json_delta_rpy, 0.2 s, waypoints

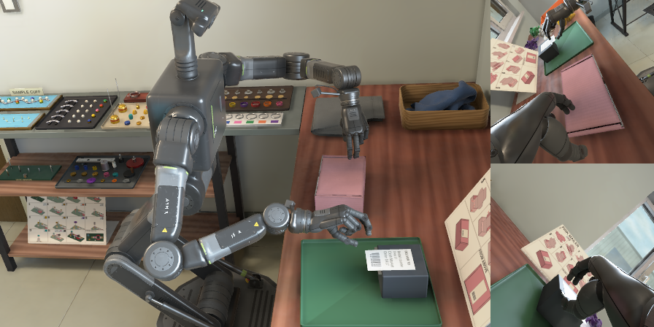R 502 -328 108, 72 -11 -68, 69 21 69, 32, tips 15 24 124, 24 70 126, 6 70 125, -10 40 67, -21 39 59. L 473 106 120, -3 19 -98, -26 95 19, 70, tips 15 -4 125, 24 -89 125, 6 -89 126, -10 -40 66, -21 -39 59. Base. Camera 487 -1522 1083, -18 83 -52, 98 15 -10

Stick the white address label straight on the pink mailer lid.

{"right": {"position": {"x": 4.5, "y": -47.4, "z": -3.4}, "rotation": {"roll": 1.1, "pitch": -7.3, "yaw": -11.6}, "grip": 0.34, "thumb": {"thumb_x": 0.0, "thumb_y": -0.7, "thumb_z": 0.4}, "index": {"index_x": 0.0, "index_y": -0.5, "index_z": 0.2}, "middle": {"middle_x": 0.0, "middle_y": 0.2, "middle_z": 0.1}, "ring": {"ring_x": -0.1, "ring_y": 0.1, "ring_z": 0.3}, "little": {"little_x": -0.2, "little_y": 0.0, "little_z": 0.8}}, "left": {"position": {"x": 13.7, "y": 26.5, "z": 1.4}, "rotation": {"roll": 0.7, "pitch": 0.1, "yaw": -9.0}, "thumb": {"thumb_x": -0.1, "thumb_y": 0.5, "thumb_z": 0.0}, "index": {"index_x": 0.0, "index_y": -0.1, "index_z": 0.0}, "middle": {"middle_x": 0.2, "middle_y": 0.3, "middle_z": -0.7}, "ring": {"ring_x": 0.0, "ring_y": 0.1, "ring_z": 0.0}, "little": {"little_x": 0.2, "little_y": 0.0, "little_z": 0.1}}, "base": {"forward": -0.2, "left": -0.1, "turn_left": 0.0}}
